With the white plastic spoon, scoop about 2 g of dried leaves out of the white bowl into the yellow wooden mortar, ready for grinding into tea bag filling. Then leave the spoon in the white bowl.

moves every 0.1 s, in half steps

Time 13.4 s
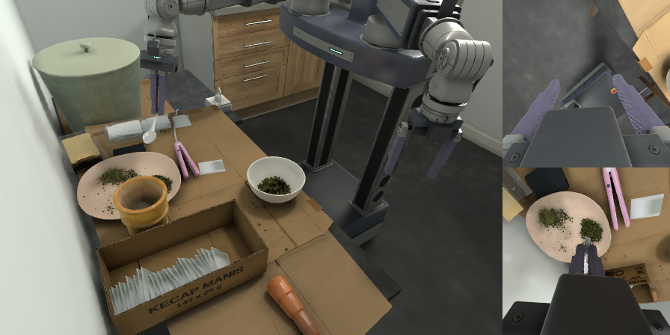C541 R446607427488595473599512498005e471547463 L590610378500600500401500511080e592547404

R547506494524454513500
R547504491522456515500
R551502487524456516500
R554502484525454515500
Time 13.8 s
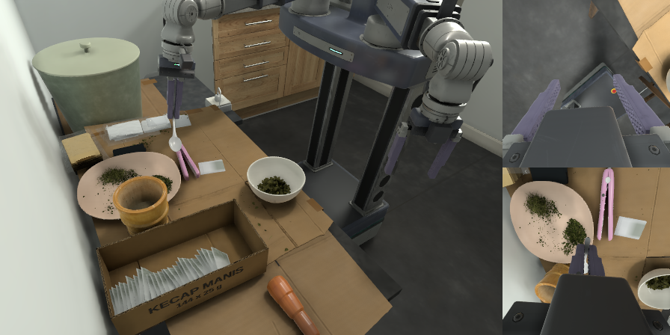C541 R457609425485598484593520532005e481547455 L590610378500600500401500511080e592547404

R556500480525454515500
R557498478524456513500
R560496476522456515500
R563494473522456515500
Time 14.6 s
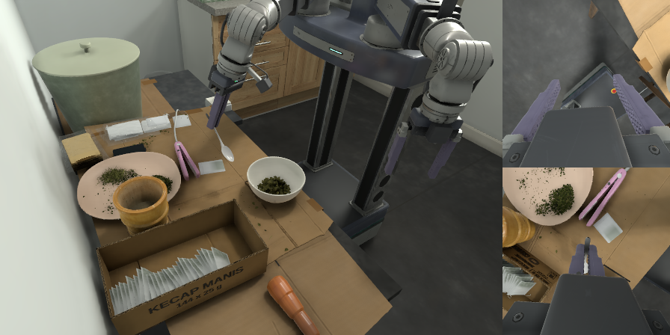C541 R483607414468595503548514587005e511547436 L590610378500600500401500511080e592547404

R578484466522456515500
R578484466522456515500
R566486470520464512500
R550488480514474509500
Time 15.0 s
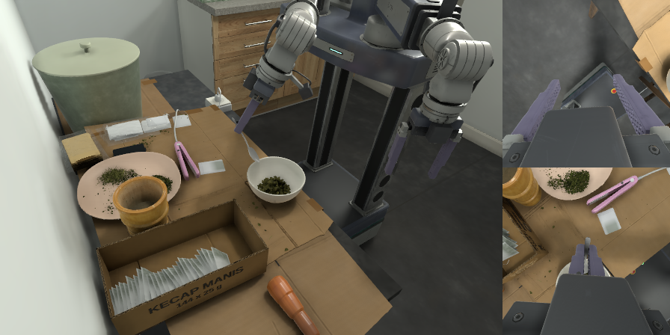C541 R498604407457590506519503598005e530547428 L590610378500600500401500511080e592547404

R526494489507486504500
hold
hold
hold
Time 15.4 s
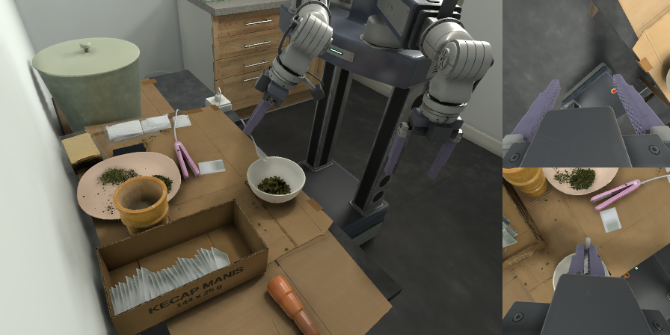C541 R502603405455589506513500599005e534547426 L590610378500600500401500511080e592547404

R500498503
R500500503
R499508501e500508500 L499506501e500508497
R499522501e499524499 L499522501e500524497
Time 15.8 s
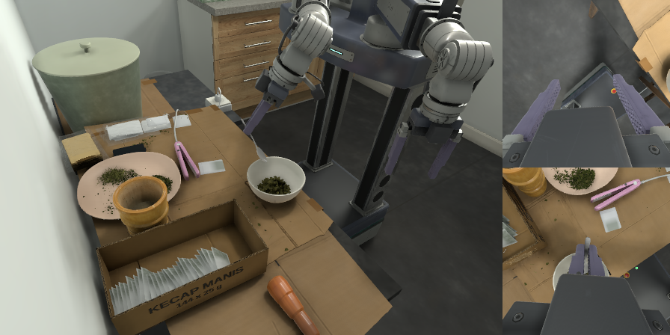C541 R502604405455589506513500599005e534548427 L590611378500600500401500511080e592548404

R499540501e497538500 L499540501e500538497
R499552501e494546500 L499552501e500546497
R499558501e492548500 L499558501e500548497
R499558501e494546500 L499558501e500546497
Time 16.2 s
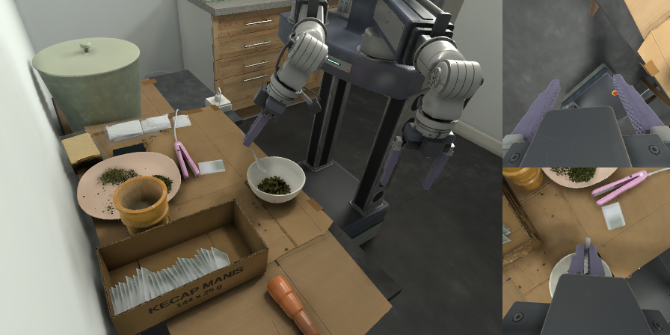C541 R502613405456589506513500599005e534557427 L590620378500600500401500511080e592557403

R499556501e497546500 L499558501e500546497
R499554501e499546499 L499558501e500546497
R499550501e501546499 L499554501e501546499
R499540501e507546499 L499544501e501546499
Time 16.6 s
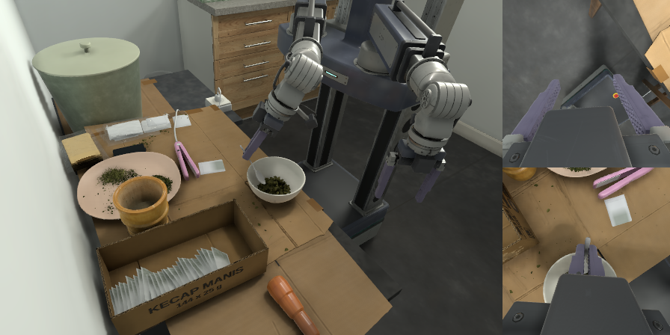C541 R502623405456590506513500599005e533567427 L590630378500600500401500511080e592567403

R500522503e507528499 L499526501e501528499
hold
R499496501
hold
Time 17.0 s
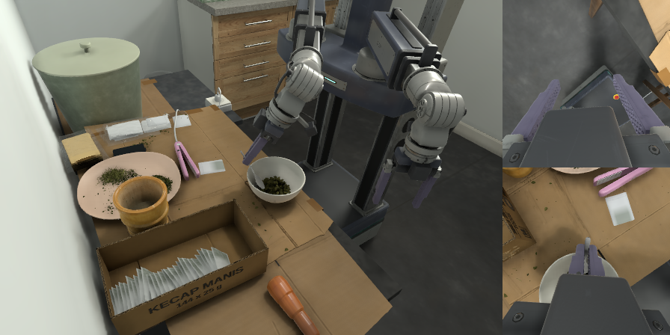C541 R502626405454589506513500599005e534570427 L590633378500600500401500511080e592570403

hold
hold
R501502501499500496500
R503506500499500493500
